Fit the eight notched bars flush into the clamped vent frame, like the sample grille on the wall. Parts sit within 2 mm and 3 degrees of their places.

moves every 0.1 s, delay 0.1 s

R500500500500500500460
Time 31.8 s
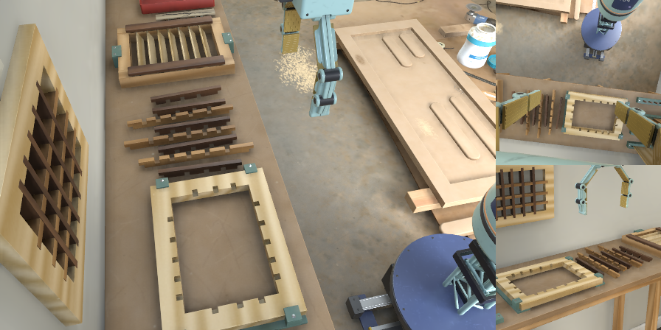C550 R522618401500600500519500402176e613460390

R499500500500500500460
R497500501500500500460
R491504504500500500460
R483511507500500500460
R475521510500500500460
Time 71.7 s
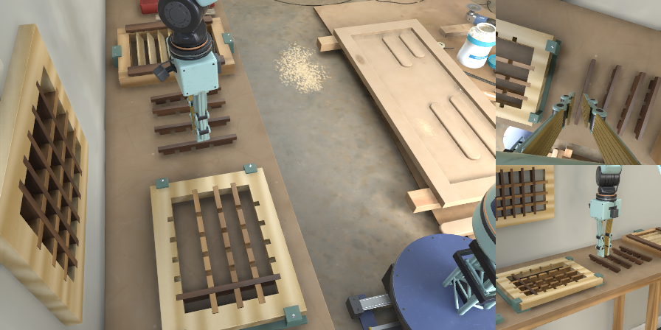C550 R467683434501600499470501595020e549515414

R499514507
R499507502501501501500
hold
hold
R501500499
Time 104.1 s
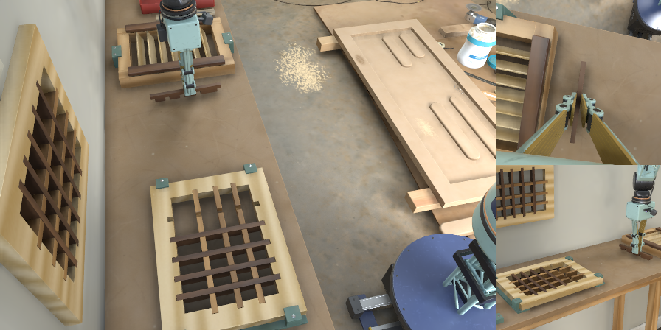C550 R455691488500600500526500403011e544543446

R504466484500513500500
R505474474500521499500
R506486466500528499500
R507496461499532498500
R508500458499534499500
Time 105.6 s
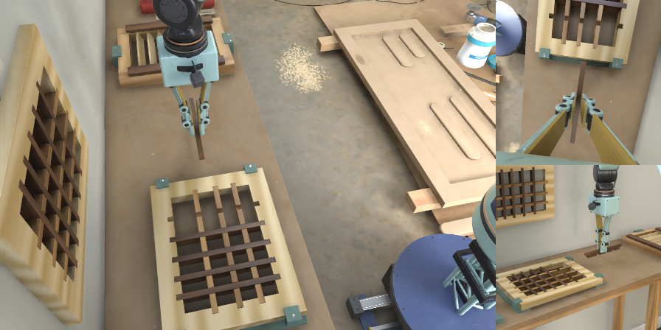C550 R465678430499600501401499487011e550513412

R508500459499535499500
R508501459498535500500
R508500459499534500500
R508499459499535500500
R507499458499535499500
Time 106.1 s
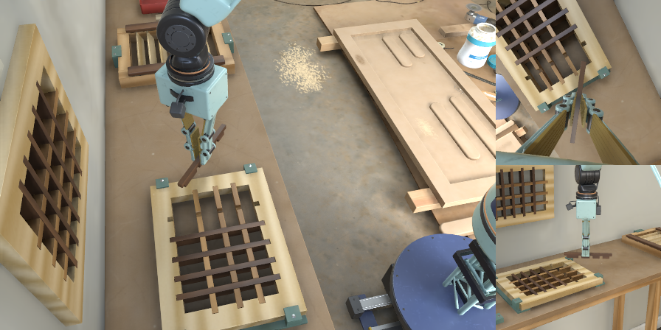C550 R469678407499600501414499551011e551509398

R508500459499534499500
R508501459499534500500
R508503461499533500500
R507506465498530500500
R504512474498522500500
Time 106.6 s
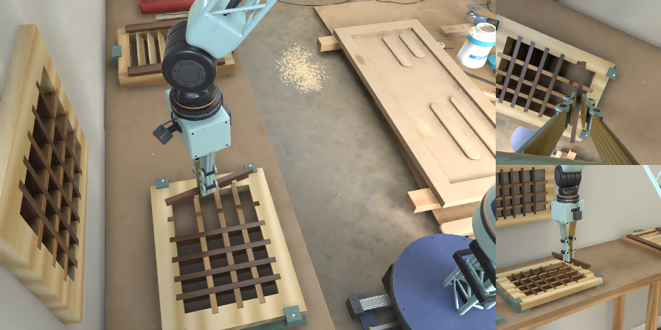C550 R473679385500600501462499592011e552506385

R503517484499514500500
R502516492499507500500
R501510497
hold
hold
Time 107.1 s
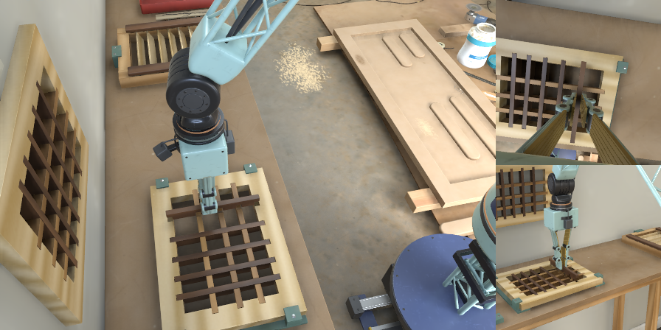C550 R474685379500600500480500598011e549509380

hold
R500504501
R500509501
R500510500
R500508500
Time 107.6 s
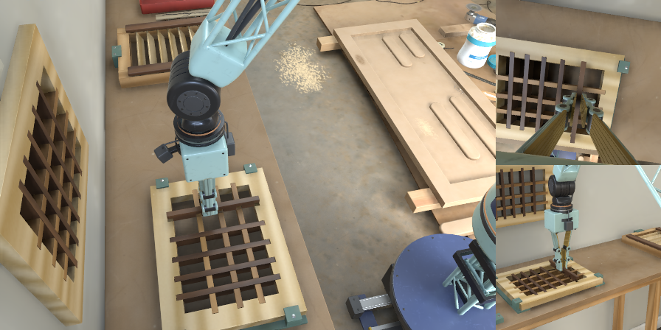C550 R474688379500600500480500598011e549511380

R500506500
R500506500
R501506500
R500506500
R500506500
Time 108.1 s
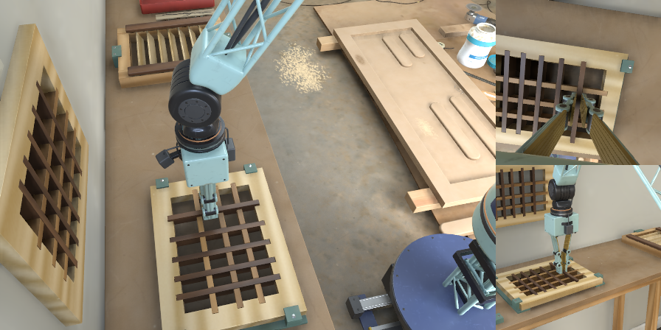C550 R475691379500600500480500598011e547513380

R500506500
hold
hold
R500500500
hold
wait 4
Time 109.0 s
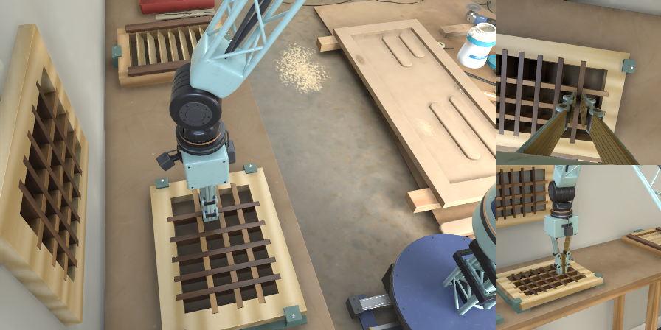C550 R475693379500600500480500598011e546514380

hold
hold
R500500500500500500510
R500500500500500500509
hold
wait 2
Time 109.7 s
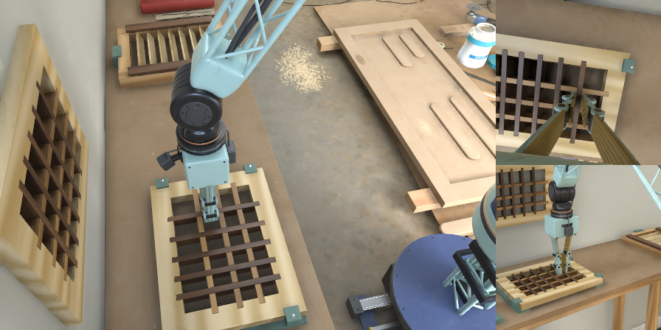C550 R475693379499600500480500598020e546514380

hold
R500499500
R500495500
R501488500
R505474500
R513461500500500499540
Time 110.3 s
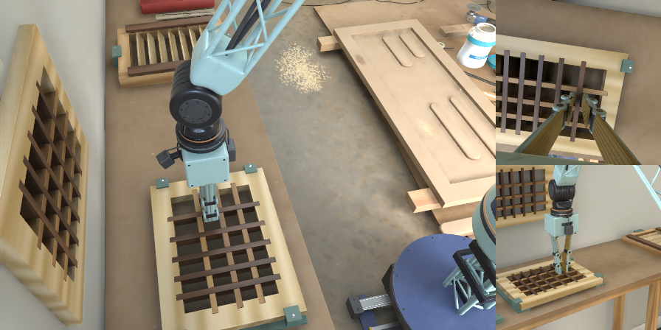C550 R475690379499600500480500598020e547512380

R527455501
R539455501
R547457502
R547462502
R537476501
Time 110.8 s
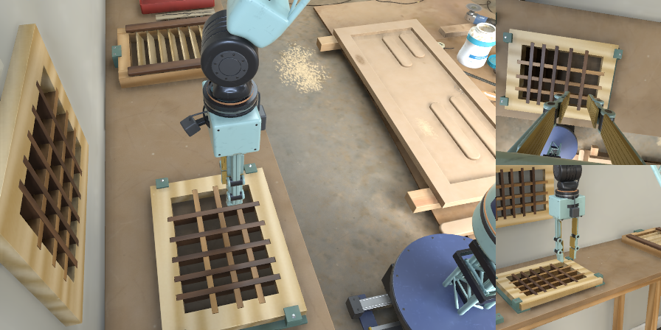C550 R490668379498600500480500598054e566491380

R524489500
R511498500
hold
hold
hold
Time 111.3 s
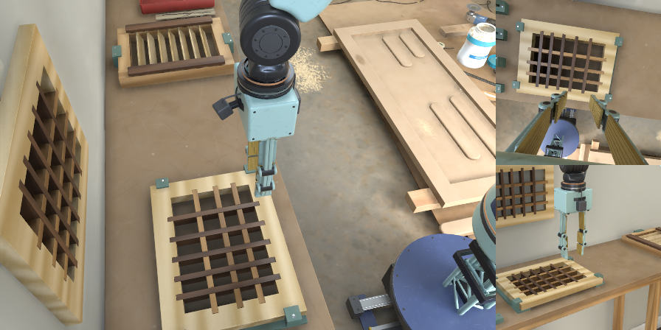C550 R502661379499600500480500598060e575483381

hold
hold
hold
hold
hold
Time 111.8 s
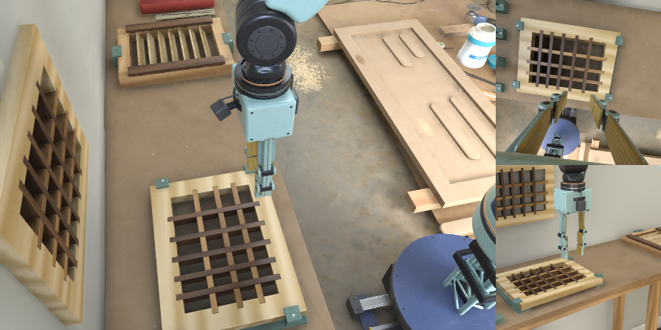C550 R502661380500600500480500598060e574483381

hold
hold
hold
hold
hold
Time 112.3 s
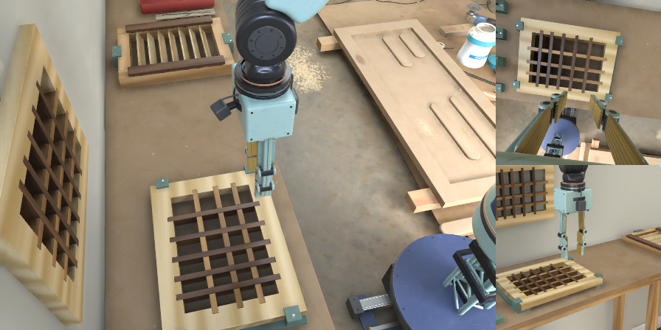C550 R502661380500600500480500598060e574483381

done
